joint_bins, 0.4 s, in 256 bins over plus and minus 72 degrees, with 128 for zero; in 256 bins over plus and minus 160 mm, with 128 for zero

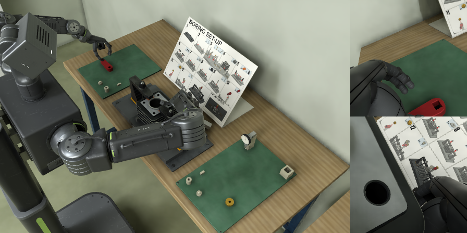R joints 95 28 -123 92 56 -32 59, 577 -62 41, 1 -1 -100, 86 51 0, 14, tips 13 26 104, 20 51 105, 5 53 105, -8 34 54, -18 33 49. L joints 98 87 -123 92 118 -28 -7, 480 446 69, 1 -37 -93, -100 -2 0, 41, tips 13 -12 104, 20 -66 105, 5 -66 105, -8 -34 56, -18 -33 50. Torso joints 707. Base. Camera -61 -804 1162, 40 51 -76, 79 -61 0

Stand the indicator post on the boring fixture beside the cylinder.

131 133 126 123 164 142 101 0 128 131 127 128 127 127 128 126 128 128 128 127 129 128 126 128 128 128 128 128 128 128 131 128 128 128 128 128 128 128 128 128 128 128 128 128 128 128 128 128 128 128
